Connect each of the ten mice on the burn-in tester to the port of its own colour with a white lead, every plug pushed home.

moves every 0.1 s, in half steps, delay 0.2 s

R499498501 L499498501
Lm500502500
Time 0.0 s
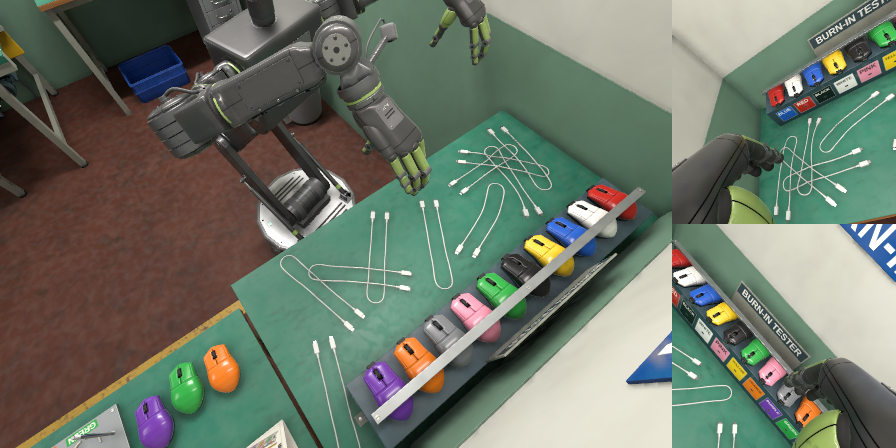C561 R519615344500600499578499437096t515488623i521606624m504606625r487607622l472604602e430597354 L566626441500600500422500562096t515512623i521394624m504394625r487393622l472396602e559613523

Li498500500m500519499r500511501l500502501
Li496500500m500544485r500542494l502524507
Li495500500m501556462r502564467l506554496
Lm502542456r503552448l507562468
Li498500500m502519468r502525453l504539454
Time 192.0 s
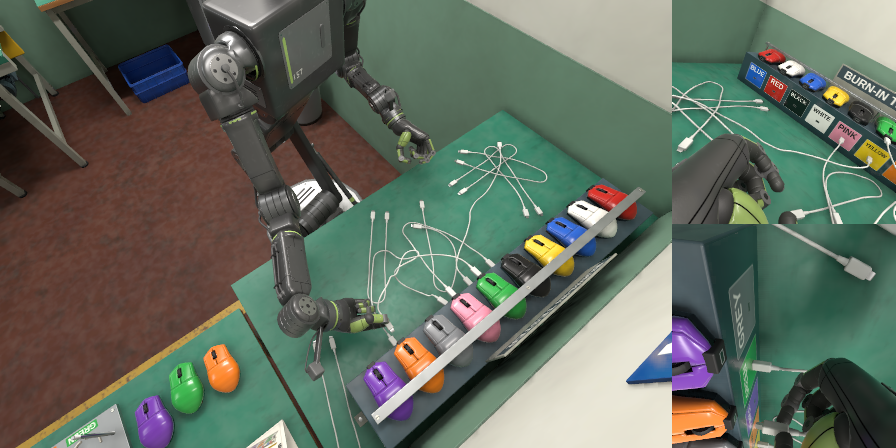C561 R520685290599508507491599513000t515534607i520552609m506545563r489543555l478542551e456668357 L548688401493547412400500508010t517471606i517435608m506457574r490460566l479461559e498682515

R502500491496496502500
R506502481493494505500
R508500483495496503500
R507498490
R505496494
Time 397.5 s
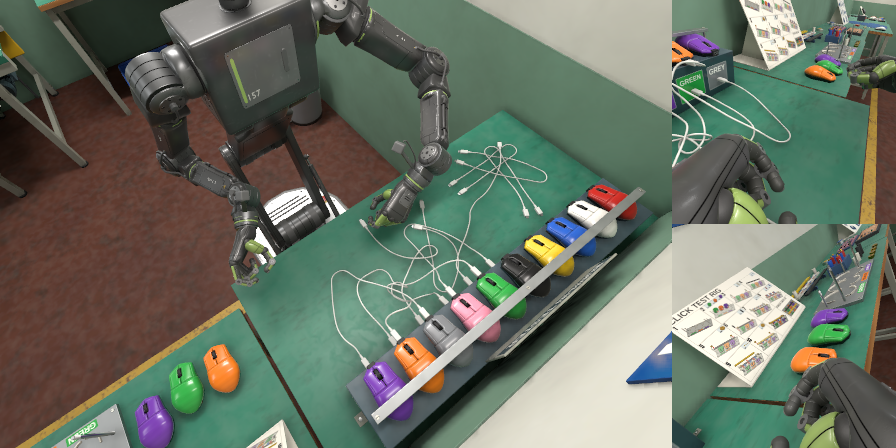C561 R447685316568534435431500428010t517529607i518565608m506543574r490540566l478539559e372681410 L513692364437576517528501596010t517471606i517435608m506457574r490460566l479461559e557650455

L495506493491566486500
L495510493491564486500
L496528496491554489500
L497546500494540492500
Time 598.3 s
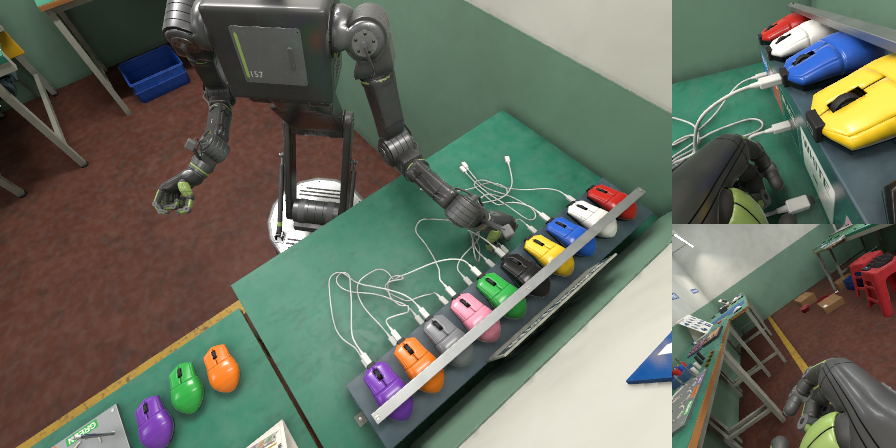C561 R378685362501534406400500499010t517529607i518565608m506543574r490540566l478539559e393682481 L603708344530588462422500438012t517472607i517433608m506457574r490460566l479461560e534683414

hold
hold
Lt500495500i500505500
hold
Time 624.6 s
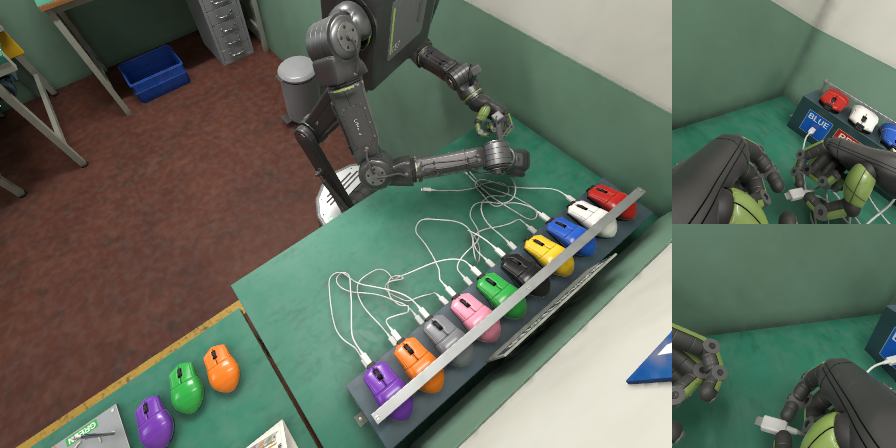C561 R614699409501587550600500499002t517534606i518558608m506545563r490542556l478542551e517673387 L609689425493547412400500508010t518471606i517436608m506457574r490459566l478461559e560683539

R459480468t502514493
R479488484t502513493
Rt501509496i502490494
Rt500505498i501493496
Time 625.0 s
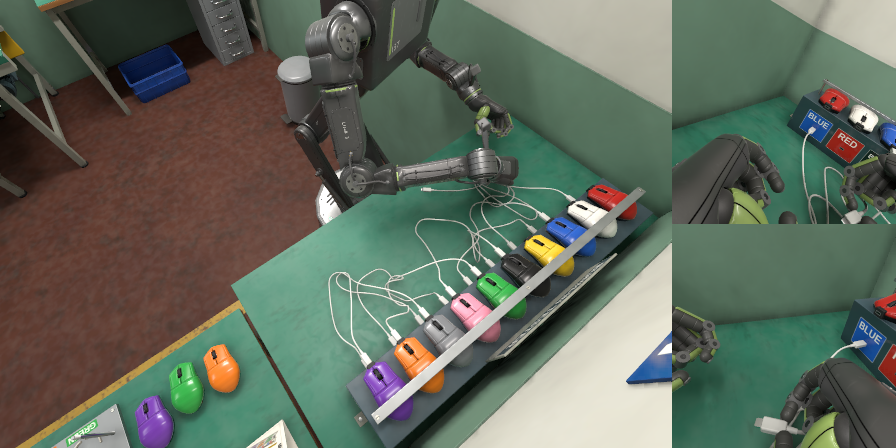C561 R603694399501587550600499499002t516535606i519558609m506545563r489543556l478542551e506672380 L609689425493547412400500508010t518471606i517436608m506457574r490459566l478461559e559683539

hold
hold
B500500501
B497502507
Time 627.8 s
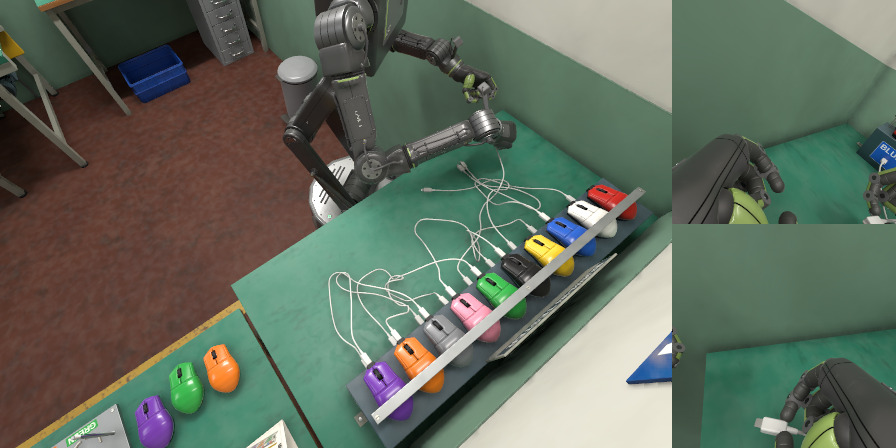C561 R609693429501586550600500497002t515534606i519558609m506545563r489543556l478542551e514673392 L610689464516547413402500482010t518471607i517436608m506457574r490459566l478461559e532683561

R484490440500566500500t501509495i502489493
R484490440500566500500t501511495i502488492
R485490438500566500500t501512494i502487491
R485490438499566501500t501513493i503485490
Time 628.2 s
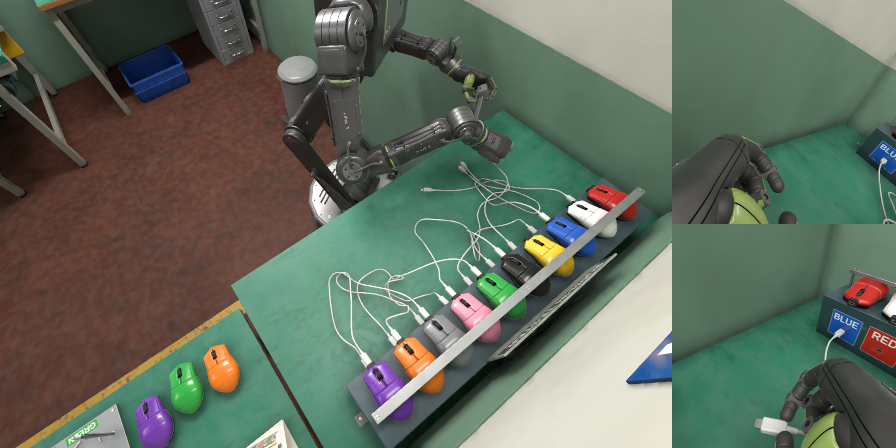C561 R606690415526586544587499450002t515534606i519558608m506545563r489543556l478542551e502677395 L609689463516547413402500482010t518471606i517436608m506457574r490459566l478461559e532683561

R485490441500566503500
R487490440500566500500
R487494440500564500500i502486491
R487492440499566501500
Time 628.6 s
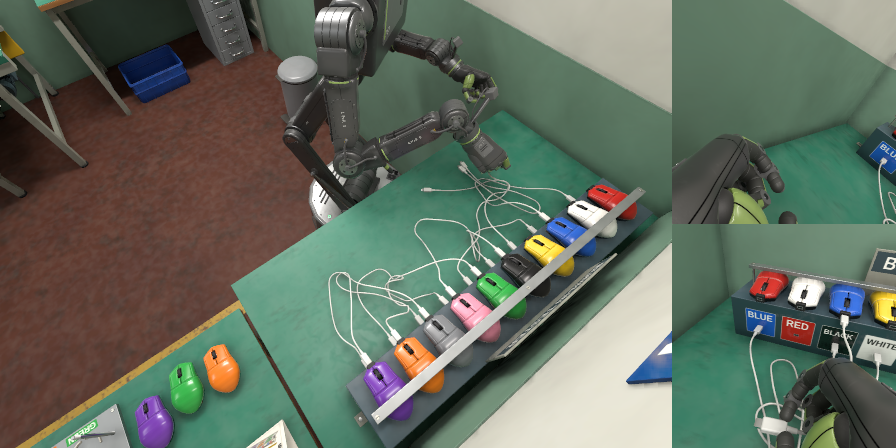C561 R604688401544585527552500414002t514535606i520558608m506545563r489543556l478542551e500682404 L609689464516547413402500482010t518471606i517436608m506457574r490459566l478461559e532683561

R487492443499566501500e541502523
R488492441499566501500i503485489e544494502
R488492441499566501500t502511495i503487491e549488490
R488492441500566500500t502512494i503486490e553486489
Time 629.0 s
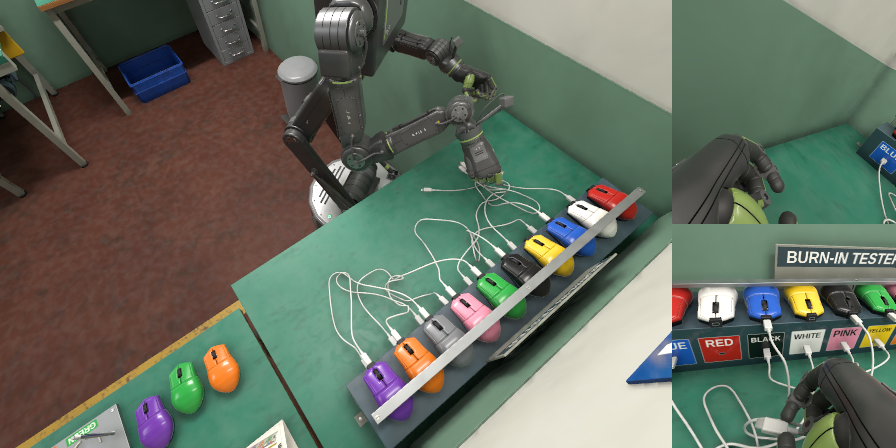C561 R601687388552585506511500401002t513535606i518558609m506545563r489543556l478542551e506684412 L609689464516547413402500482010t518471607i517436608m506457574r490459566l478461559e532683561

R490492440500566500500t501511494i502487491e558484495
R490492440500564500500t502507497i501491495
R488490438499564501500t503506497i501492495
R492494437499562501500t502505498i501493496
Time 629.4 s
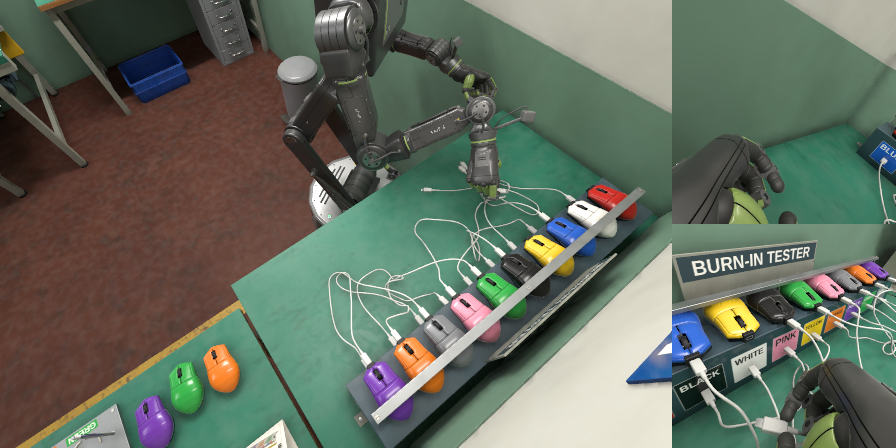C561 R598685371548585477456500410002t513535606i519558608m506545563r489543556l478542551e517682410 L609689464516547413402500482010t518471606i517436608m506457574r490459566l478461559e532683561

R502500435500554500500t502506497i502492495
R511506437499540499500
R516508450497522500500
R517508469t501508496i501491494
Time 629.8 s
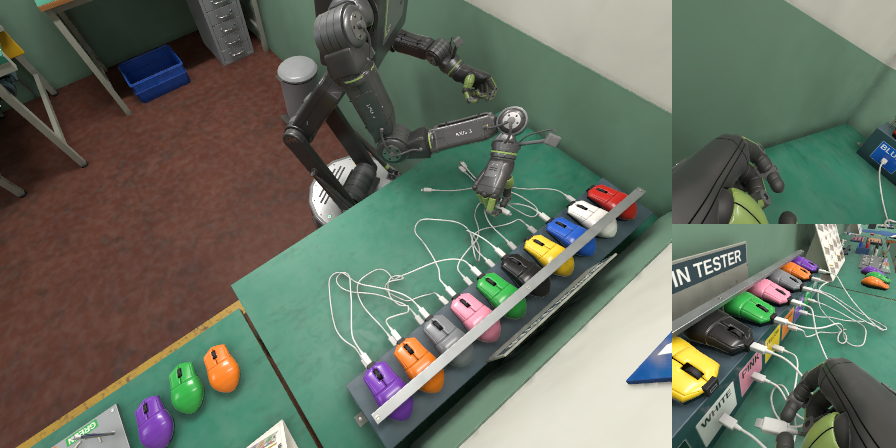C561 R597685358535585460425500434002t515534606i518558609m506545563r489543556l478542551e532676411 L610689464516547413402500482010t518471606i517436608m506457574r490459566l478461559e532683561

R509502487t501507497i501492495
Rt501506498i501493496
hold
Rt501506497
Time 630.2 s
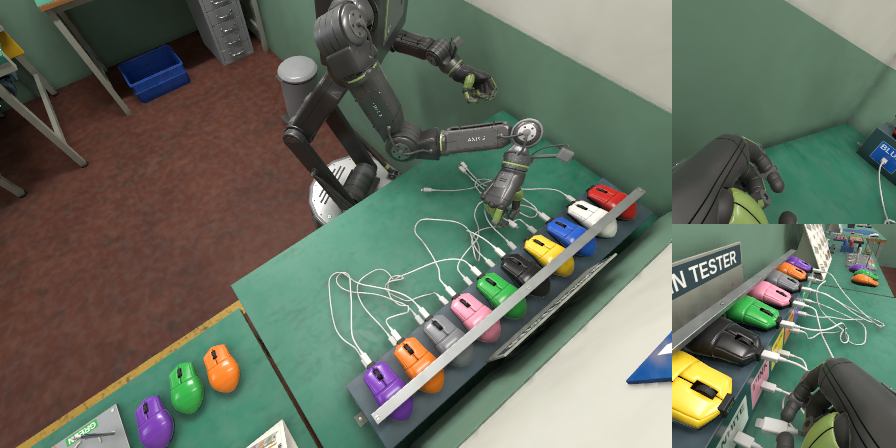C561 R600686350531585456419499442002t515534606i518558608m506545563r489543556l478542551e538671409 L610689463516547413402500482010t518471607i517436608m506457574r490459566l478461559e532683561

hold
hold
R504498493502508504500
R509498484505516507500
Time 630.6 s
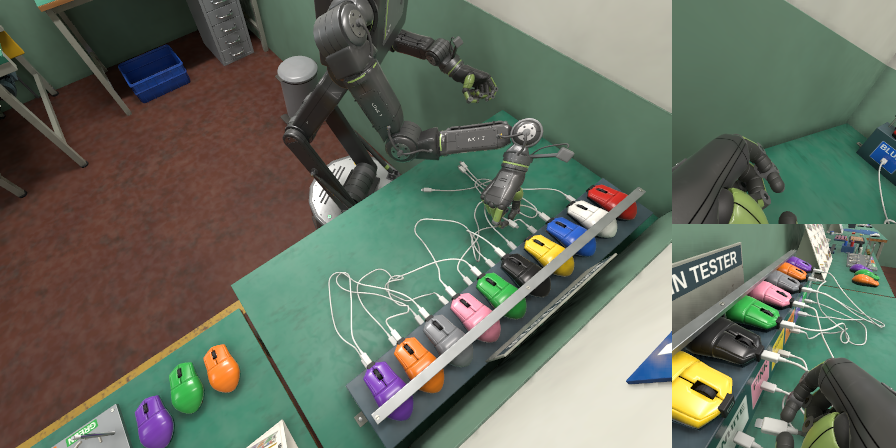C561 R600686350531584456419500442002t515534606i518558609m506545563r489543556l478542551e538672409 L610689464516547413402500482010t518471606i517436608m506457574r490459566l478461559e532683561

R512498481503520508500
R508498483503518508500
R504496490503512505500
hold
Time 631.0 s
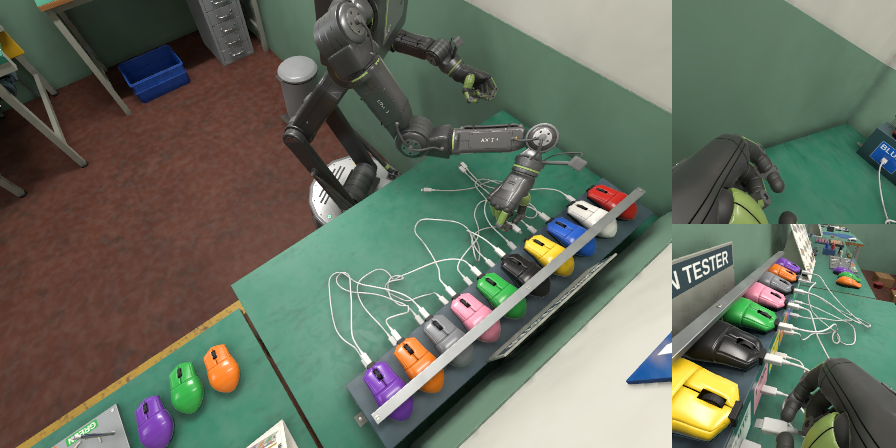C561 R602687347521587455413496452002t515534606i518558609m506545563r489543556l478542551e544666408 L610689463516547413402500482010t518471606i517436608m506457574r490459566l478461559e532683561

hold
hold
hold
hold
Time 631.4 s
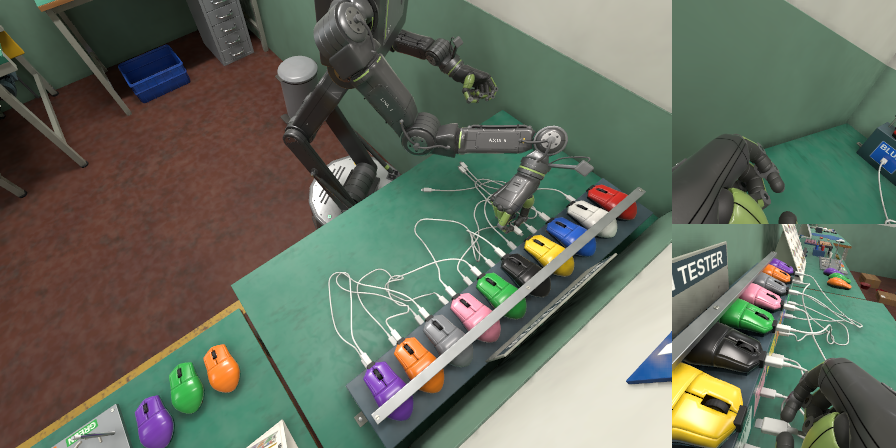C561 R602686346518588456411495455002t515534606i518558609m506545563r489543556l478542551e547663407 L610689464516547413402500482010t518471607i517436608m506457574r490459566l478461559e532683561

R504498496497502500500
R507496493
R507496493
R504496493
R503496494
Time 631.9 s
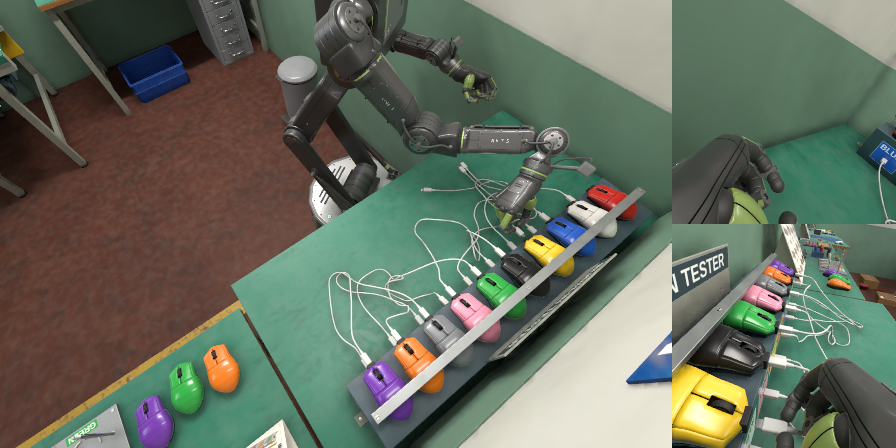C561 R603686345518587454411495455002t515534606i518558609m506545563r489543556l478542551e548662407 L610689464516547413402500482010t518471607i517436608m506457574r490459566l478461559e532683561

R503496494
Ri502492495
Rt502508497i502490494
Rt502509496i502489493
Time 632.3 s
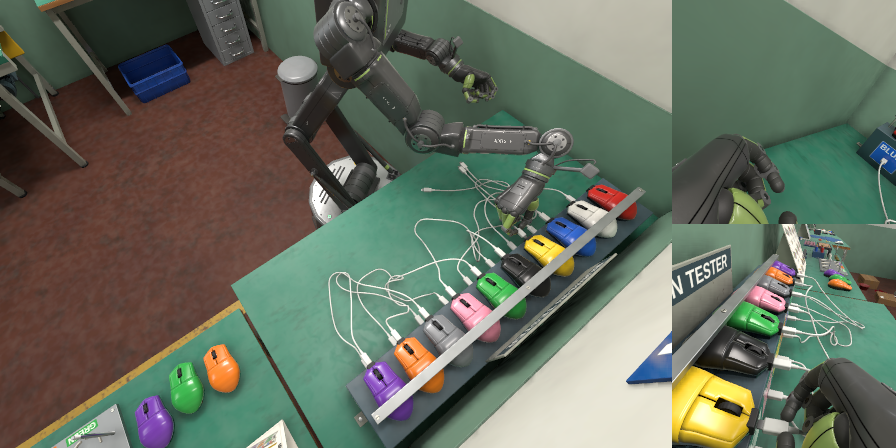C561 R604686343518587454411495456002t514535606i518558609m506545563r489543556l478542551e550660406 L609689464516547413402500482010t518471607i517436608m506457574r490459566l478461559e532683561

Rt502510495i502488492
R500498497t503512494i503487491
Rt503516492i503483488
R501498496t504520488i505479484
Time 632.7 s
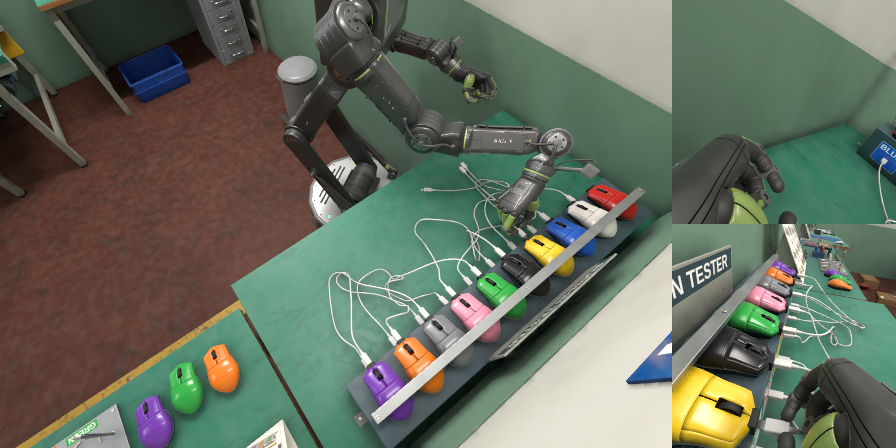C561 R604686343518587454411495456002t514535606i518558608m506545563r489543556l478542551e550660406 L610689464516547413402500482010t518471606i517436608m506457574r490459566l478461559e532683561

R503498494t504521487i505478483
Rt505522487
hold
R503498494
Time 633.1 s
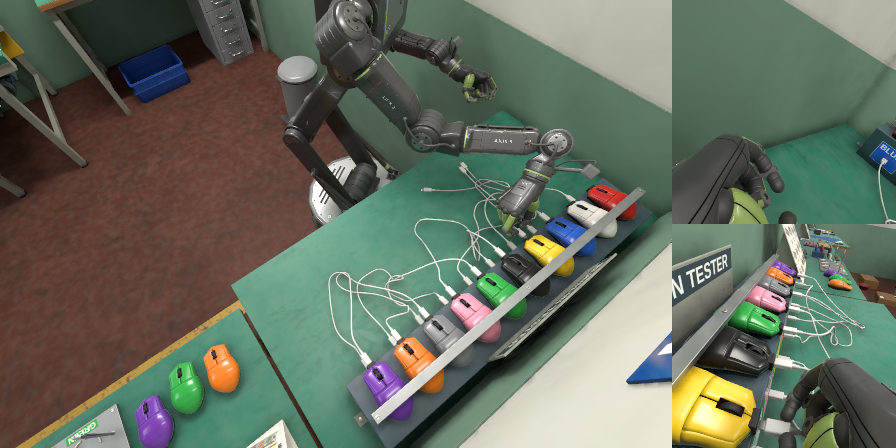C561 R604686343517587454410495456001t512535606i519558608m506545563r489543556l478542551e550660406 L610689464516547413402500482010t518471607i517436608m506457574r490459566l478461559e532683561

hold
hold
hold
hold
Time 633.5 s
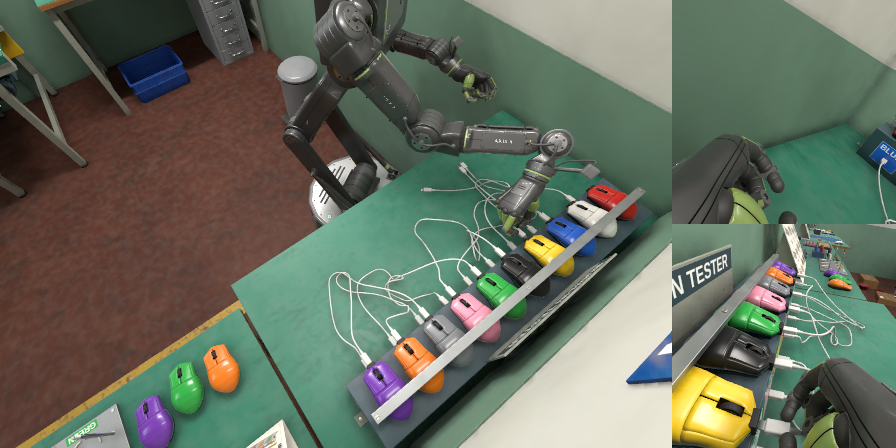C561 R605686343517587454410495456001t512535606i519558608m506545563r489543556l478542551e550660406 L609689464516547413402500482010t518471607i517436608m506457574r490459566l478461559e532683561

R499498501t505520487i504479484
R493498507t505519489i504480486
R488500513t504517490i503482487
R487498515t504513493i503485490
R489498512t504509496i502489493m500501499r500501499l500501499
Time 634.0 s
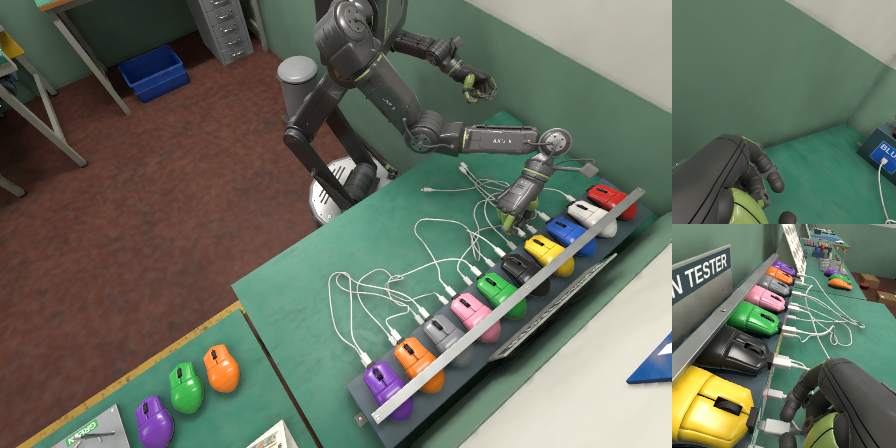C561 R604686344518587454411495456001t512535606i519558609m506545563r489543556l478542551e549661406 L610689463516547413402500482010t518471606i517436608m506457574r490459566l478461559e532683561

Rt504507497i501492495m500500499r500500499l500500499
R499498501
hold
hold
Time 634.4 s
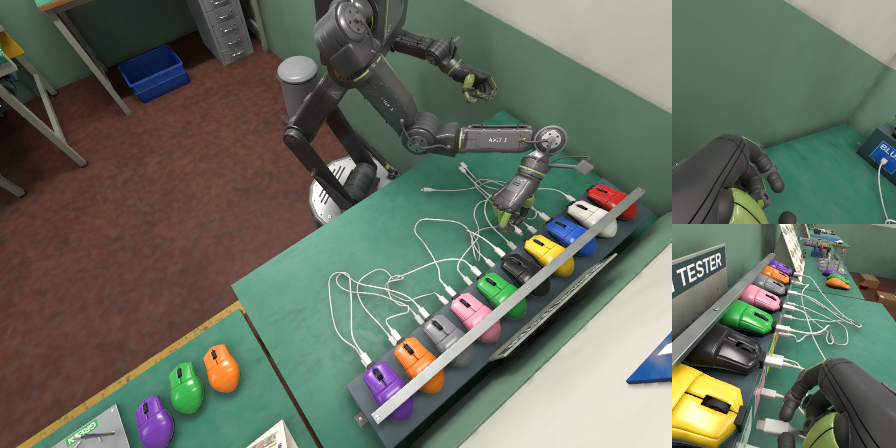C561 R603686346518587454411495455002t513535606i519557609m506546562r490544555l478542550e548663407 L610689464516547413402500482010t518471607i517436608m506457574r490459566l478461559e532683561

Rt502507497m500500501r500500501l501500501
hold
hold
R503494494496498499500
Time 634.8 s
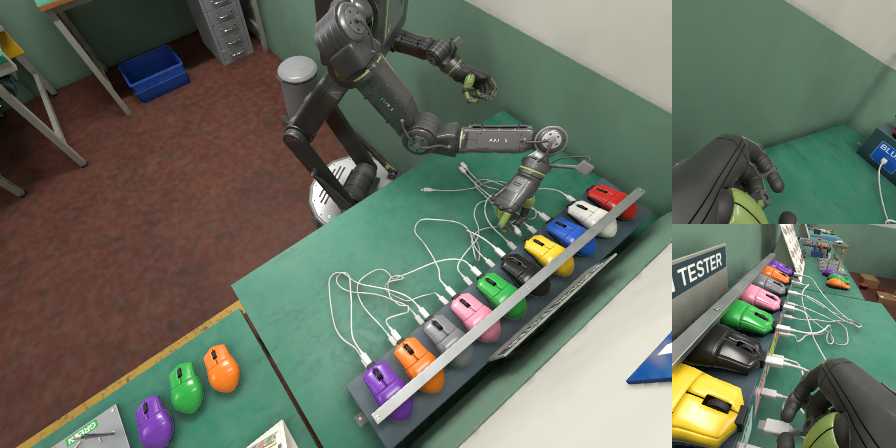C561 R603686346518587454411495456002t514534606i518558609m506545562r490543555l478542550e548663407 L610689463516547413402500482010t518471607i517436608m506457574r490459566l478461559e532683561

R508492488493498496500
R507494490494498497500
R505496494
R504496496
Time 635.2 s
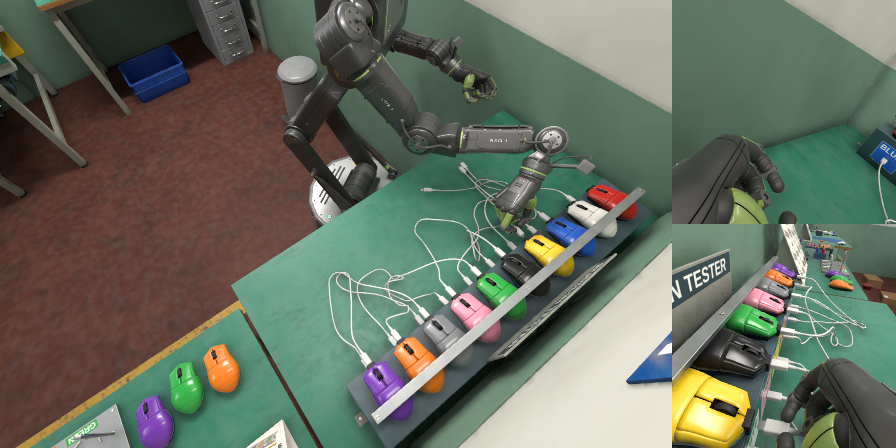C561 R604686344519585452411495455002t514534606i518558609m506545563r490543556l478542551e548662407 L610689464516547413402500482010t518471606i517436608m506457574r490459566l478461559e532683561

R503496494
hold
R501498496t503509496i502490494
Rt503510495i502489493
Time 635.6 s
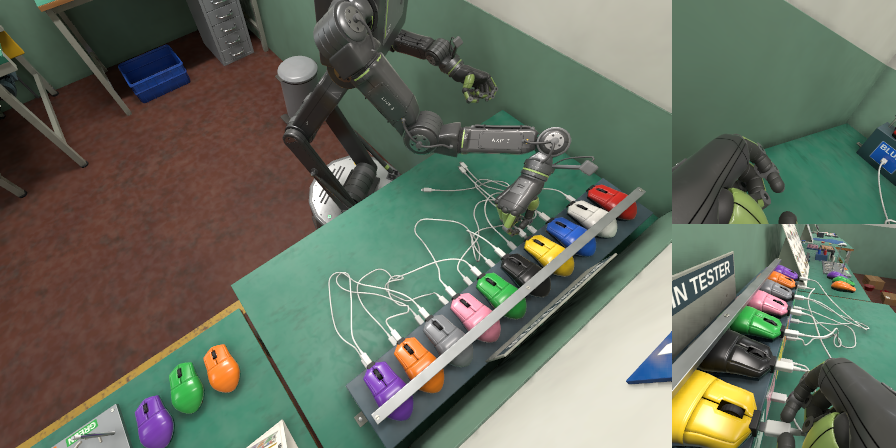C561 R605685343519585451411494454002t513534606i518558608m506545563r490543556l478542551e549661406 L609689464516547413402500482010t518471607i517436608m506457574r490459566l478461559e532683561

Rt503512494i503487492
Rt503513493i503486491
Rt503514493i503485490
Rt504516491i504483488
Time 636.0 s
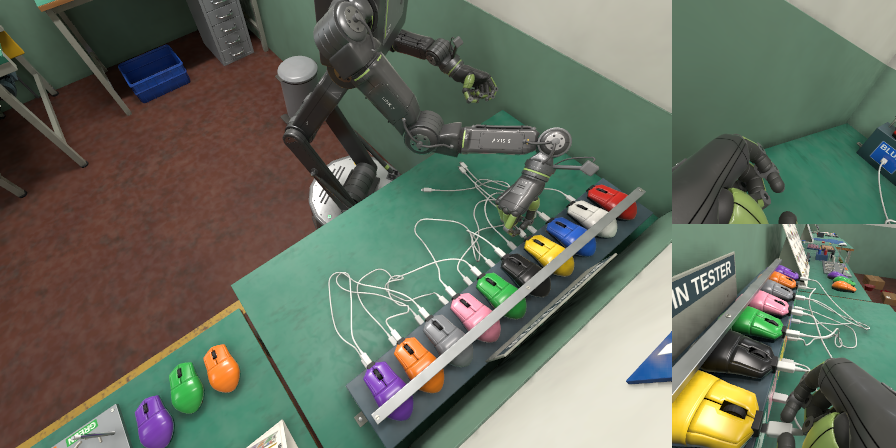C561 R605685343520585451411494454002t513534606i518558608m506545563r490543556l478542551e549661406 L610689464516547413402500482010t518471607i517436608m506457574r490459566l478461559e532683561

R499498499t506517490i503484489
R500498497t506520488i503481487
R500498497t506518490i503483489
R501498496t507520488i504481487
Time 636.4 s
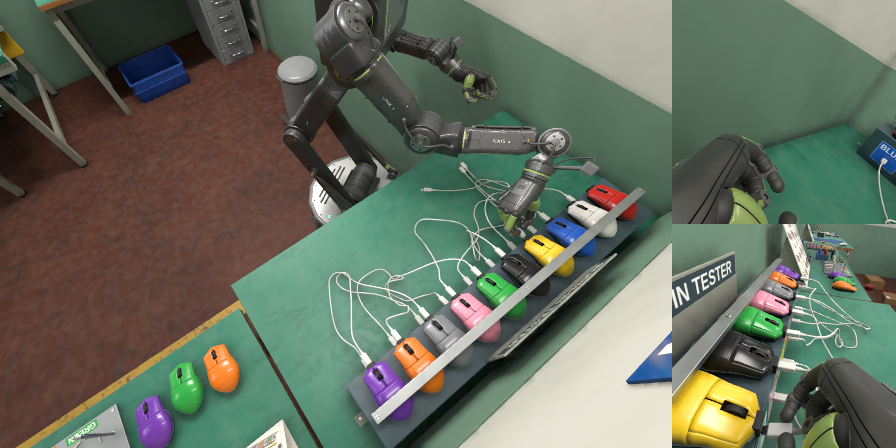C561 R605685342519585451411494454002t513534606i519557608m506545563r490543556l478542551e549661406 L610689464516547413402500482010t518471607i517436608m506457574r490459566l478461559e532683561

Rt507522486i504479485
Rt507523485i504478484
hold
hold
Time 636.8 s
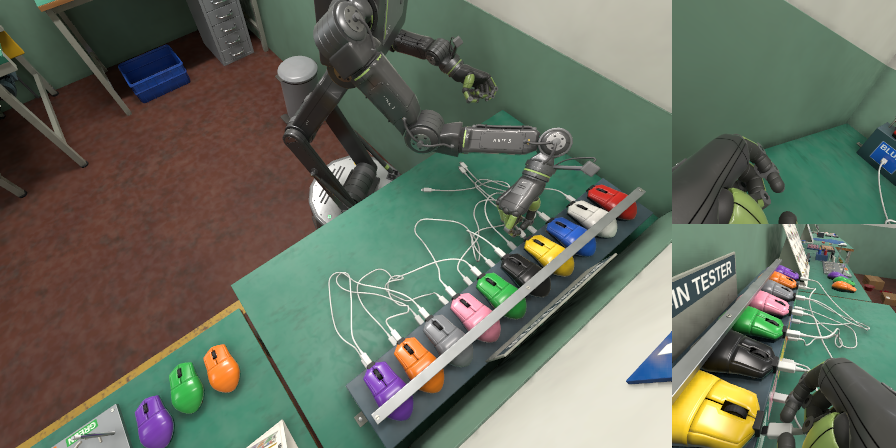C561 R605685342519585452411494454002t513535606i519557609m506545563r490543556l478542551e549660406 L610689464516547413402500482010t518471607i517436608m506457574r490459566l478461559e532683561

R496498502t507521487i504480486
R492498509t506520488i503481487e490510496
R488500513t506518490i503483489
R487498515t505513493i502487492m500500499r500501499l500500499
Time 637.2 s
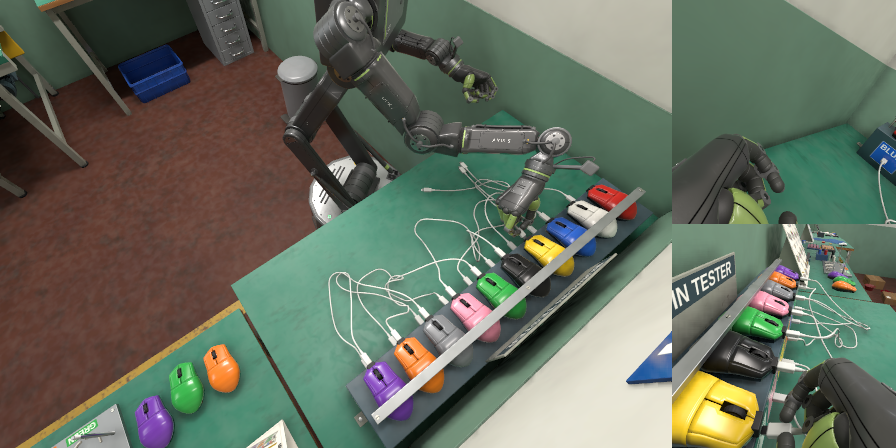C561 R605685343520585451411494454002t513535606i519557609m506545563r490543556l478542551e549661406 L610689464516547413402500482010t518471607i517436608m506457574r490459566l478461559e532683561

Rt505508496i501492495
Rr500500499
R499498501
Rt502508496m500500501l500500501
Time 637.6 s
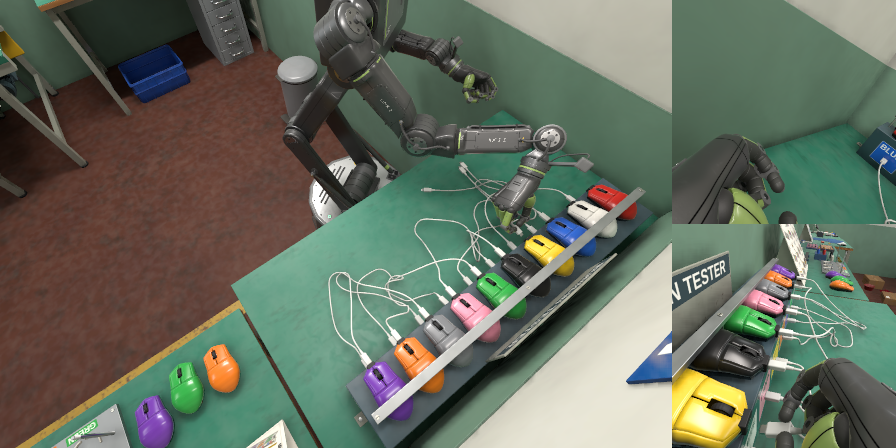C561 R603685345520585451411494454002t515534607i520557609m506545562r490544555l478542550e547663406 L609689464516547413402500482010t518471606i517436608m506457574r490459566l478461559e532683561

hold
R497494503
R495486506501500496500l501500500
R489476512504500493500r500500501
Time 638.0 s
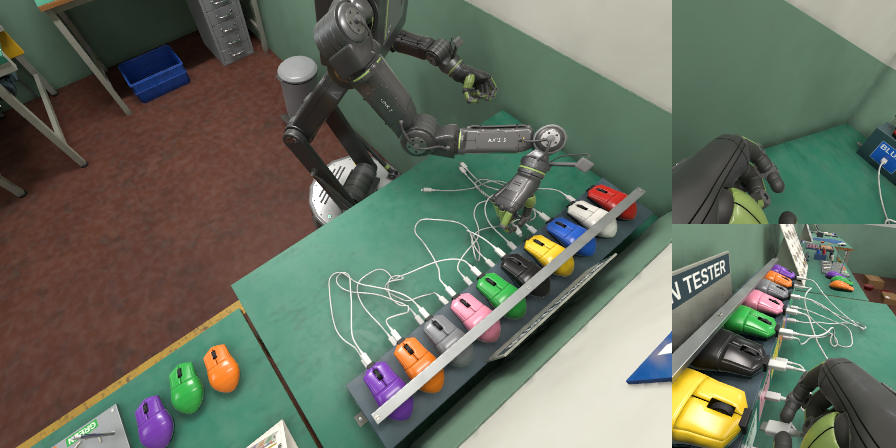C561 R603685345520585451411494454002t516534607i519557609m506545562r490543555l478542551e547663406 L610689463516547413402500482010t518471607i517436608m506457574r490459566l478461559e532683561

R476466530504500493500
R464466549503498494500e482532538
R454478563501492499500t501509496e475546569
R447496568500480500500t501511495i502490494e453556568
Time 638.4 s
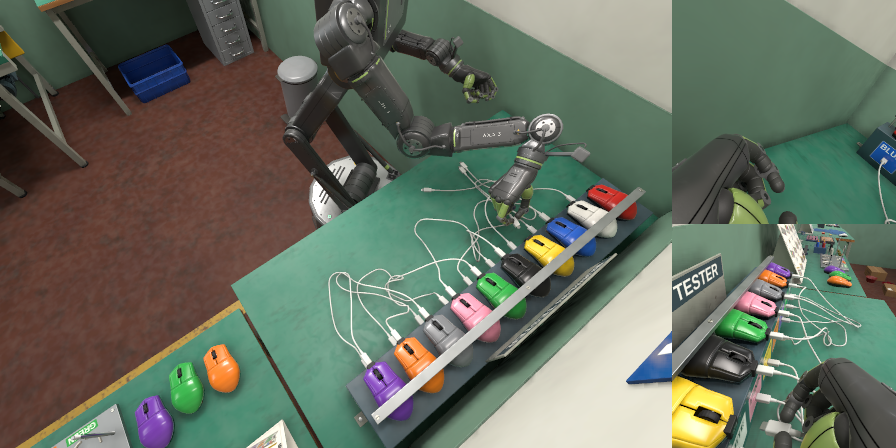C561 R600680350524585453411500454002t516534607i519557609m506545563r490543556l478542551e545666407 L610689463516547413402500482010t518471607i517436608m506457574r490459566l478461559e532683561

R445528564500460500500t501512494i502488493e410566546
R445554558501444501500t502514493i502487492e377568529
R446566551501438501500t502515492i502486491e357556509
R452568548501436501500i503485490e351540501
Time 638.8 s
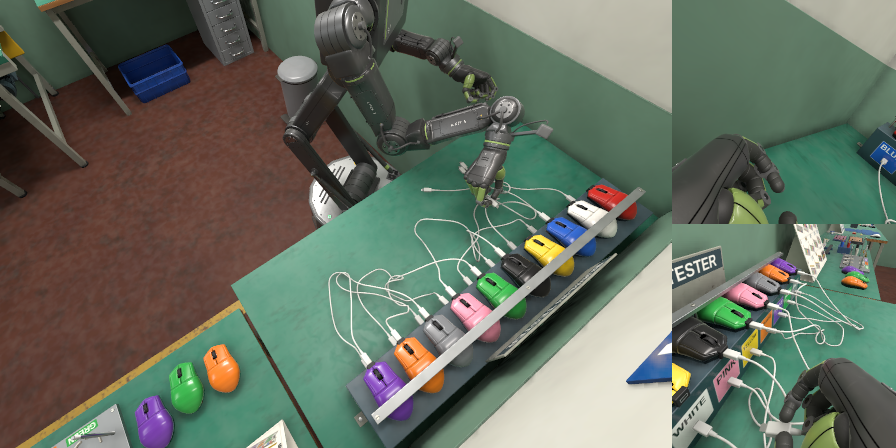C561 R589683364534586461424500435002t515534607i519557609m506545563r490543556l478542551e533678420 L610689464516547413402500482010t518471606i517436608m506457574r490459566l478461559e532683561

R456568546501438501500e352520491
R463566542501446501500t504513493i503487492e366504482
R475562531500462500500i503488492e402494487
R485554516500480500500t503510495i502490494r500500499e440494498
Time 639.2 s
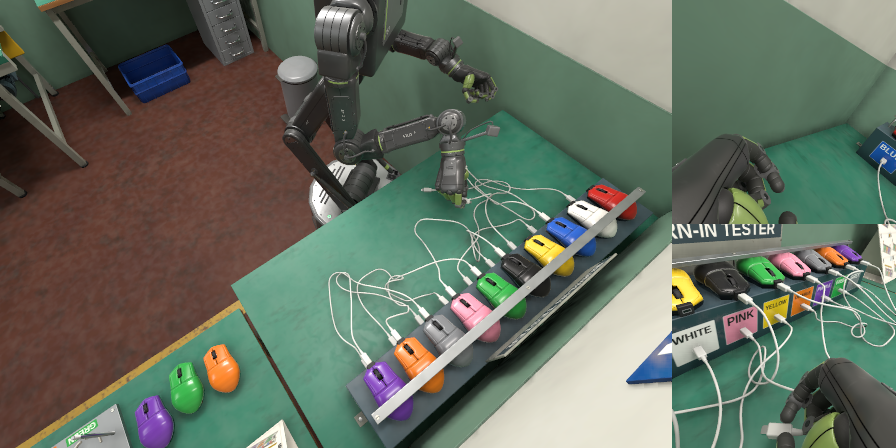C561 R580698376546586480462500408002t513534607i518557609m506545563r490543556l478542551e501687420 L609689464516547413402500482010t518471607i517436608m506457574r490459566l478461559e532683561

R495544506501492501500t503508496i502492495e472498502
R499532501
R500520500
R500512500
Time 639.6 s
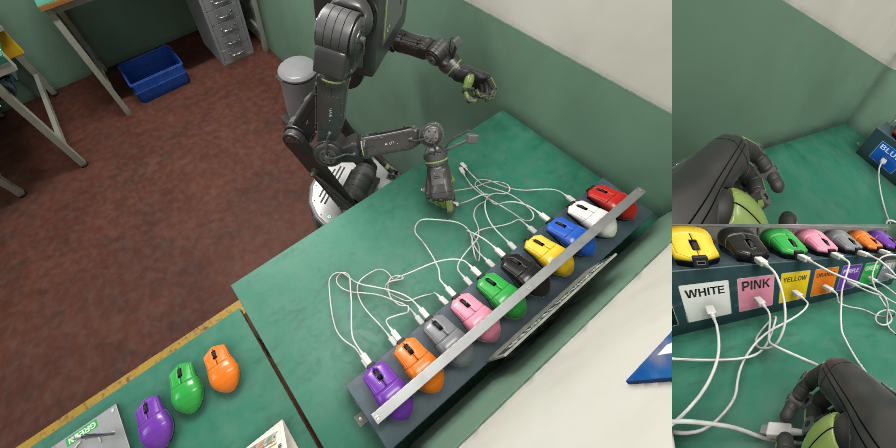C561 R577709379548587488475500403002t514534607i519557609m506545563r490543555l478542551e486686419 L609689464516547413402500482010t518471607i517436608m506457574r490459566l478461559e532683561

R501508501500500500500t502509496i501491495
Rt504511495i501489494
Rt504513494i501488493
Rt504514493i502487492
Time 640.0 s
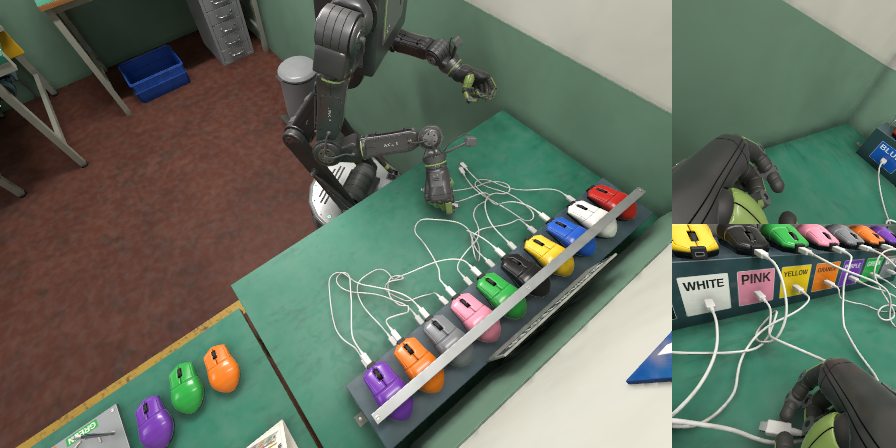C561 R577711379549586487476500403002t515534606i519557608m506545563r490543555l478542550e485686420 L609689464516547413402500482010t518471607i517436608m506457574r490459566l478461559e532683561

Rt503516492i503485491
Rt503515492i503486491r500500501l500500501
Rt502509496i501493495m500499504r500499502l501499503
Rt501500499i499502498m500500507r500499505l501497507
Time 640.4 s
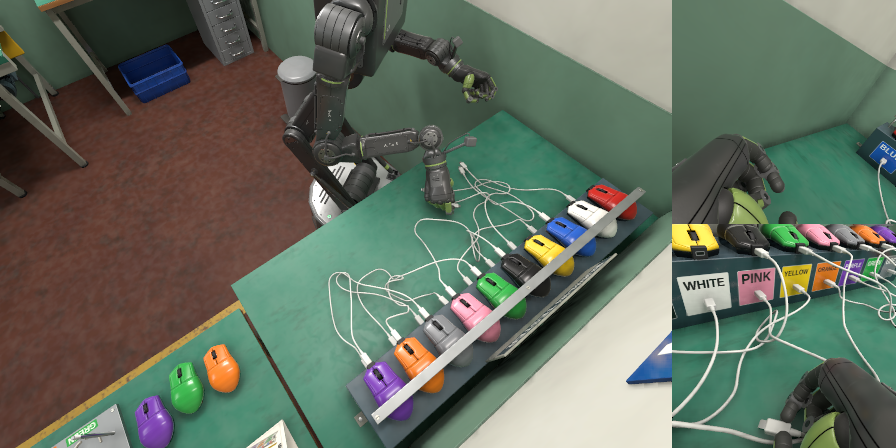C561 R577711379549587487476500403002t516534607i519557609m506545563r490543555l478542550e485686420 L609689464516547413402500482010t518471607i517436608m506457574r490459566l478461559e532683561

Rt501495501i499507499m500499509r500498509l501497506
Rt501494502i499507500m500499508l500499506
Rt501493502i499507501m500499504r500499505l500500503
Rt501495500i500502500m500500502r500500503
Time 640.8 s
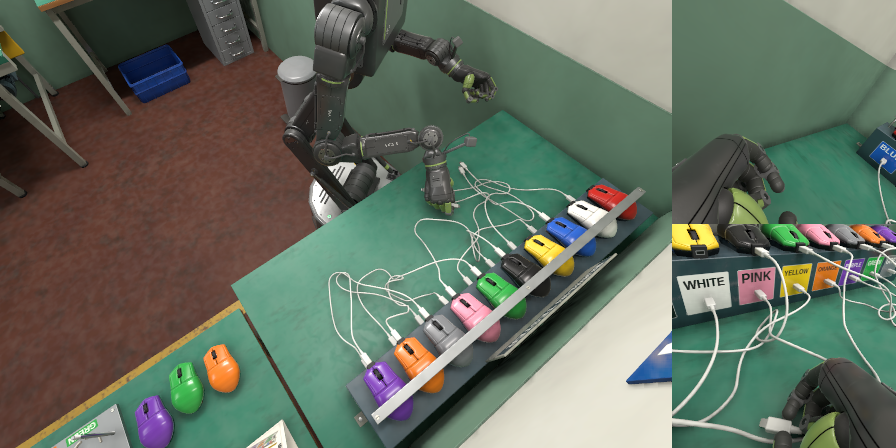C561 R577712379548587487475500403005t517533606i518562607m506544570r490541562l479539557e485686420 L609689464516547413402500482010t518471606i517436608m506457574r490459566l478461559e532683561

Rm500500501r500499503
hold
Ri500499500
R500500500t500501500
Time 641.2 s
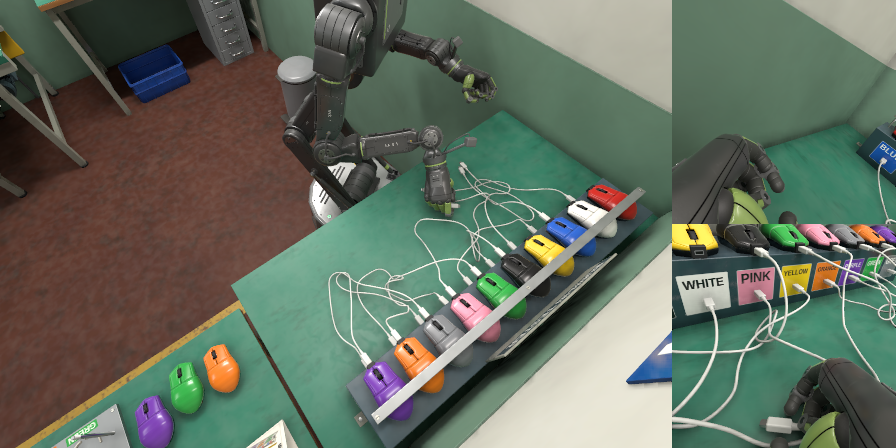C561 R577712379548587488475500403012t518527606i518565608m506544574r490540567l479539559e485686420 L609689464516547413402500482010t518471606i517436608m506457574r490459566l478461559e532683561

Rt500502500
hold
Rr500500499
hold
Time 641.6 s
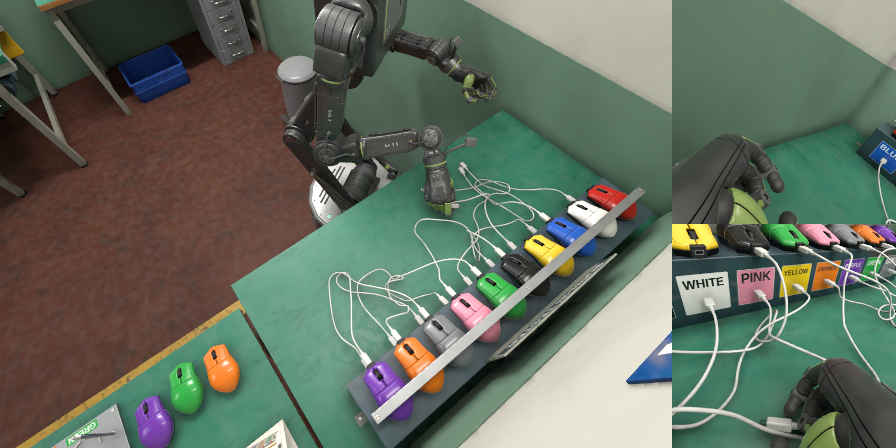C561 R577712379548587488475500403011t518528607i518565608m506543574r490540567l479539559e485686420 L609689464516547413402500482010t518471606i517436608m506457574r490459566l478461559e532683561

R500494500
R500482500r499500499
R497462500501492499500
R486438504501476499500r500500499e468486463
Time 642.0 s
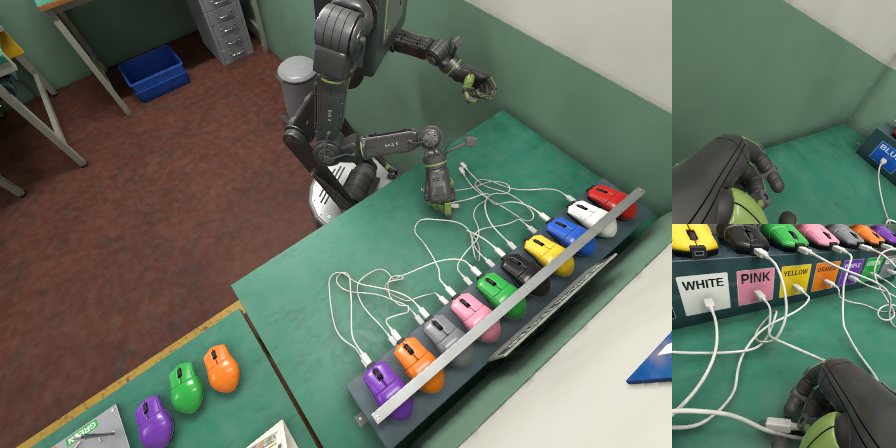C561 R577711379548587488475500403010t518529606i518565608m506543574r490540567l479539559e485686420 L609689464516547413402500482010t518471607i517436608m506457574r490459566l478461559e532683561

R476438506500462500500
R473472506499460499500
R480510504499468499500
R490528502500484500500
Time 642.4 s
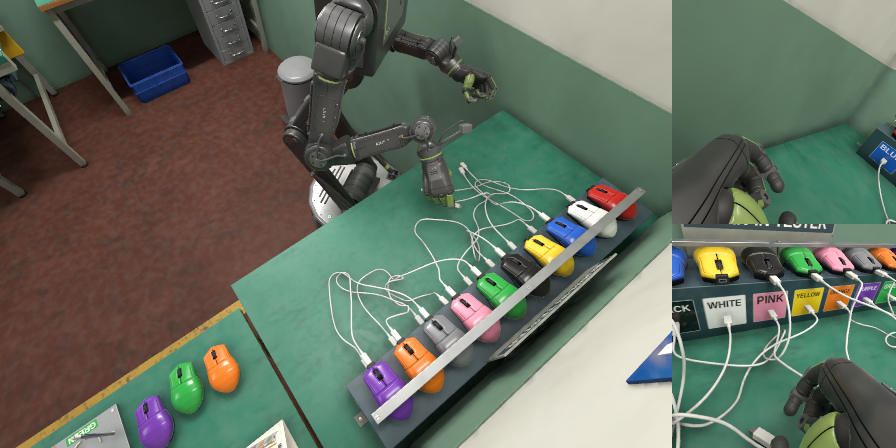C561 R574700380550587496491500400010t518529606i518565608m506543574r490540566l478539559e479683413 L609689464516547413402500482010t518471607i517436608m506457574r490459566l478461559e532683561

R499528501
R501516501
hold
hold
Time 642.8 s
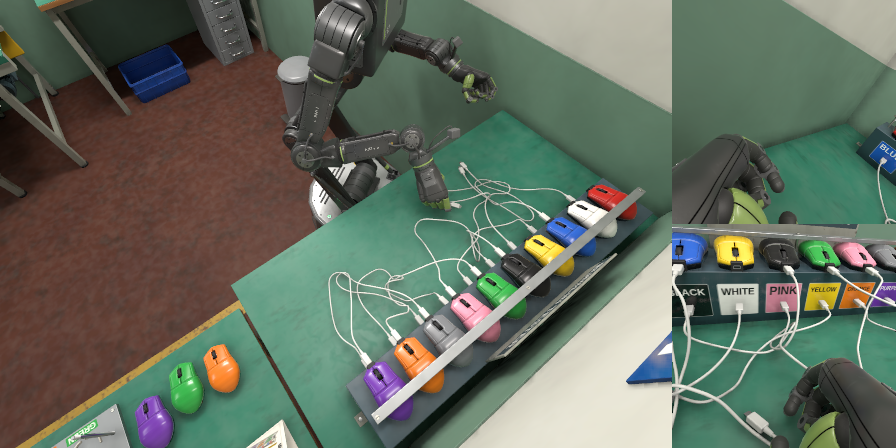C561 R571705381550587503506500400010t518529606i518565608m506543574r490540566l478539559e471680410 L609689464516547413402500482010t518471606i517436608m506457574r490459566l478461559e532683561

hold
hold
hold
R503500500
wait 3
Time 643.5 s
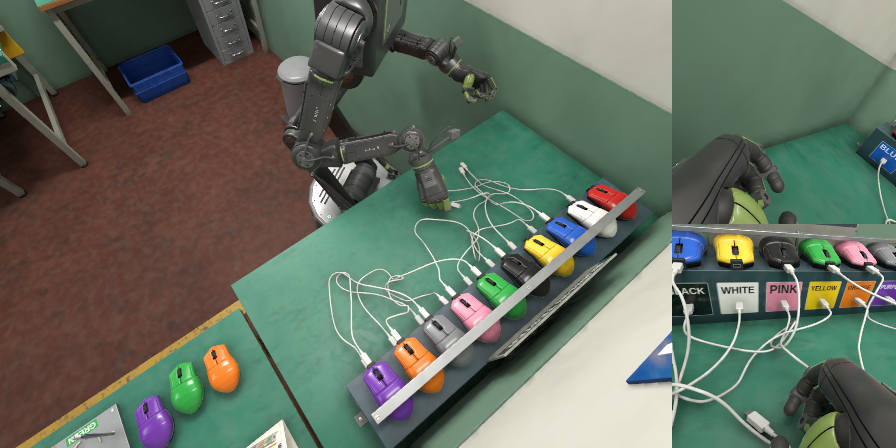C561 R572705381550586503506500400010t518529606i518565608m506543574r490540566l478539559e471680410 L609689464516547413402500482010t518471606i517436608m506457574r490459566l478461559e532683561

R515500495500512500500
R531504490500526500500
R539506489500530500500
R539504489500530500500e573520523
R536504490500532500500e573516520
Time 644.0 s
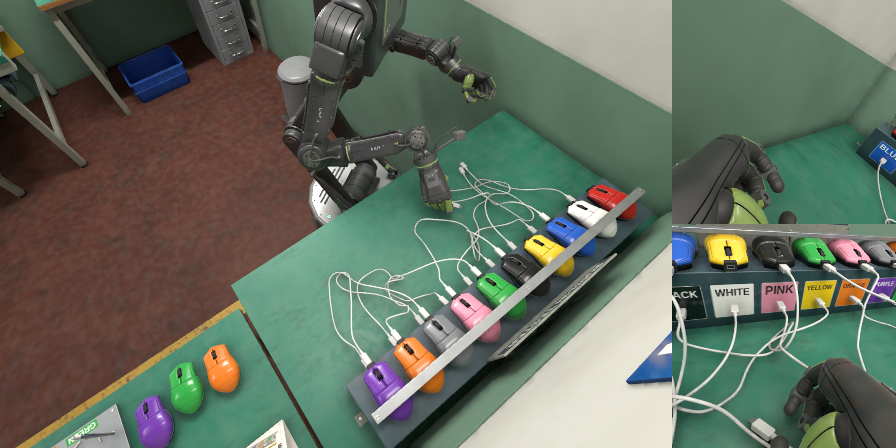C561 R575706379550586498496500400010t518529606i518565608m506543574r490540566l478539559e477683413 L609689463516547413402500482010t518471607i517436608m506457574r490459566l478461559e532683561

R533506490499530501500e568510520
R524512494499520501500e546504509
R513518498500510500500e520500496
R504522498500506500500e505498488
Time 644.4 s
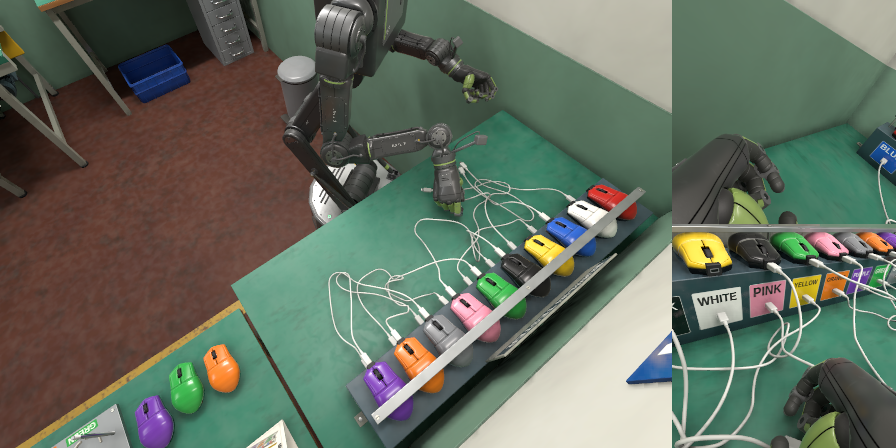C561 R582707377549586488476500403010t518529606i518565608m506543574r490540566l478539559e493687418 L609689464516547413402500482010t518471607i517436608m506457574r490459566l478461559e532683561

R500520497e498496487
Re497498492
R499504501
R500504500t499500500
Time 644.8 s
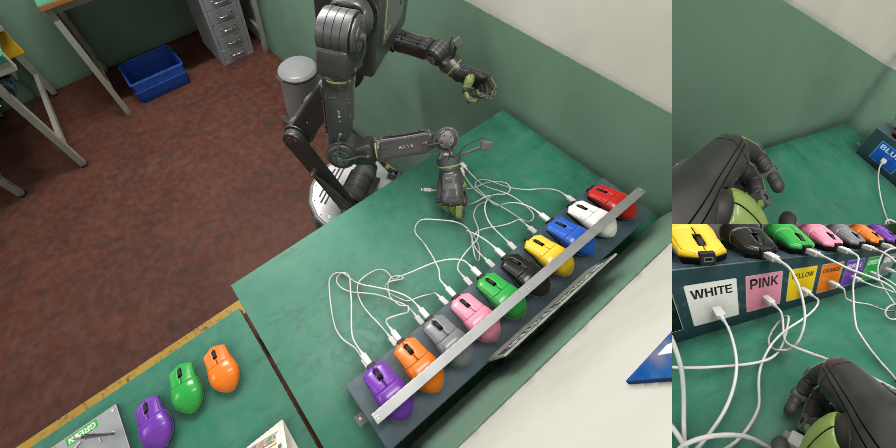C561 R585711376548586484468500405010t518529606i518565608m506543574r490540566l478539559e495686417 L609689464516547413402500482010t518471606i517436608m506457574r490459566l478461559e532683561

hold
Rt498500501
hold
R497502500
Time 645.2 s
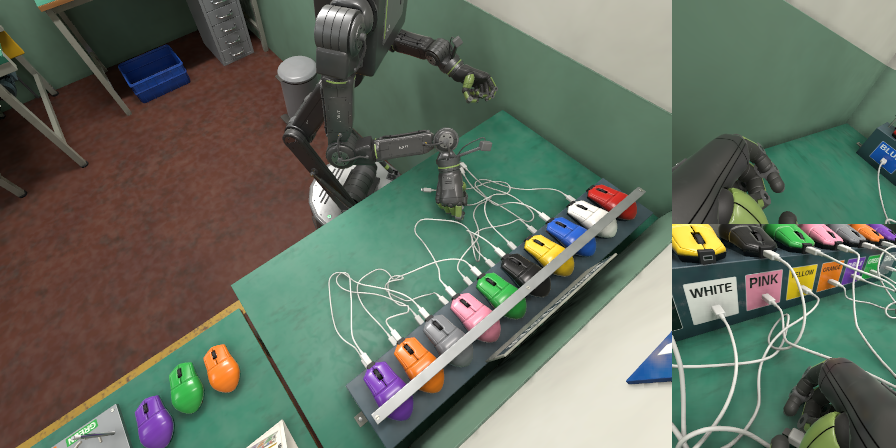C561 R585712376548586484468500405010t519529606i518565608m506543574r490540566l478539559e495686417 L609689464516547413402500482010t518471607i517436608m506457574r490459566l478461559e532683561

R493502505
R486502509t498500501
R482502511
R479502511t497499501
